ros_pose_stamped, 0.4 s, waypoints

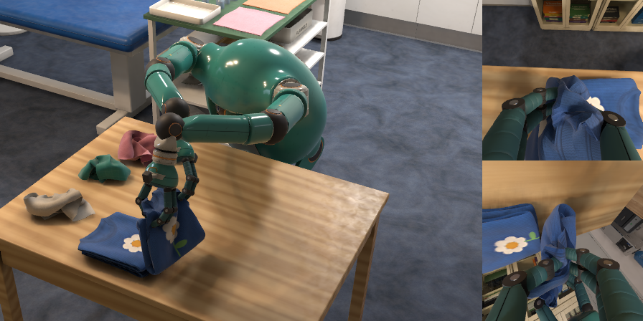R 643 318 936, 47 58 -66, -42 81 41, 0, tips 0 -7 142, 12 7 144, -12 10 145. L 757 347 935, 43 18 -89, 30 -95 -4, 3, tips 0 9 142, 12 -11 144, -12 -11 144. Base. Camera 1565 1399 1978, -61 -57 -55, -70 72 2
right_pose: {position: {x: 0.6435, y: 0.3176, z: 0.9361}, orientation: {x: -0.140, y: 0.902, z: 0.273, w: 0.305}}
right_gripper: {position: 0.0000}
right_thumb: {thumb_x: 0.0000, thumb_y: -0.0072, thumb_z: 0.1421}
right_index: {index_x: 0.0115, index_y: 0.0074, index_z: 0.1442}
right_middle: {middle_x: -0.0115, middle_y: 0.0096, middle_z: 0.1452}
left_pose: {position: {x: 0.7574, y: 0.3473, z: 0.9352}, orientation: {x: -0.961, y: -0.143, z: -0.231, w: 0.057}}
left_gripper: {position: 0.0030}
left_thumb: {thumb_x: 0.0000, thumb_y: 0.0094, thumb_z: 0.1418}
left_index: {index_x: 0.0115, index_y: -0.0108, index_z: 0.1441}
left_middle: {middle_x: -0.0115, middle_y: -0.0106, middle_z: 0.1440}
base: {forward: 0.0000, left: 0.0000, turn_left: 0.000}

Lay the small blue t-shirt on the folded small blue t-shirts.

right_pose: {position: {x: 0.6999, y: 0.2326, z: 0.8833}, orientation: {x: -0.142, y: 0.927, z: 0.215, w: 0.272}}
right_thumb: {thumb_x: 0.0000, thumb_y: 0.0140, thumb_z: 0.1293}
right_index: {index_x: 0.0115, index_y: -0.0099, index_z: 0.1355}
right_middle: {middle_x: -0.0115, middle_y: -0.0101, middle_z: 0.1350}
left_pose: {position: {x: 0.8128, y: 0.2618, z: 0.8815}, orientation: {x: -0.952, y: -0.141, z: -0.254, w: 0.091}}
left_gripper: {position: 0.0000}
left_thumb: {thumb_x: 0.0000, thumb_y: -0.0112, thumb_z: 0.1298}
left_index: {index_x: 0.0115, index_y: 0.0057, index_z: 0.1362}
left_middle: {middle_x: -0.0115, middle_y: 0.0059, middle_z: 0.1362}
base: {forward: 0.0000, left: -0.0001, turn_left: 0.000}
